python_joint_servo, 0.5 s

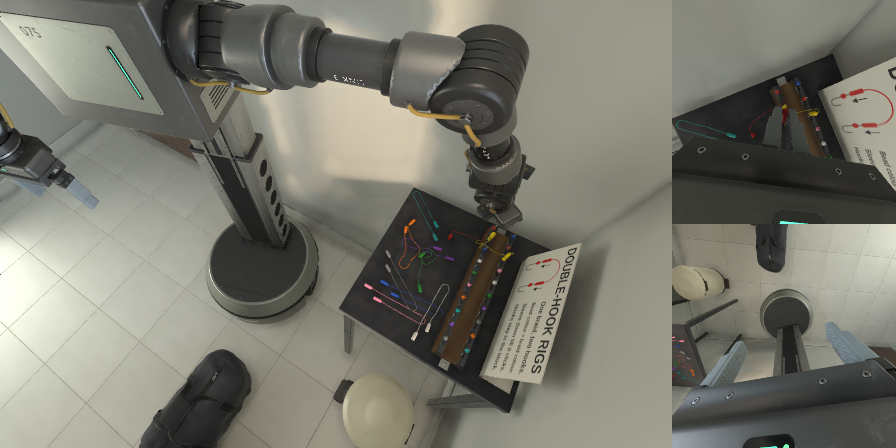R joints 114 4 -92 136 -72 17 -135, 313 -47 1188, 0 0 -100, 0 -100 0, 110. L joints -47 105 -59 84 -4 -3 47, 1 839 952, -29 38 -88, 80 61 0, 8. Torso joints 889. Base. Camera 524 557 1689, -47 -15 -87, -25 97 -3
right.servo_j([1.997, 0.070, -1.600, 2.378, -1.256, 0.291, -2.364])
right.gripper.move(0.110)
left.servo_j([-0.813, 1.826, -1.032, 1.470, -0.077, -0.058, 0.826])
left.gripper.move(0.008)
torso.move(0.889)
base.move(0.000, 0.000, 0.000)

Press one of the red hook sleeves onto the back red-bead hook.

right.servo_j([1.997, 0.070, -1.600, 2.377, -1.257, 0.291, -2.365])
left.servo_j([-0.781, 1.669, -0.914, 1.455, -0.159, -0.483, 0.443])
left.gripper.move(0.005)
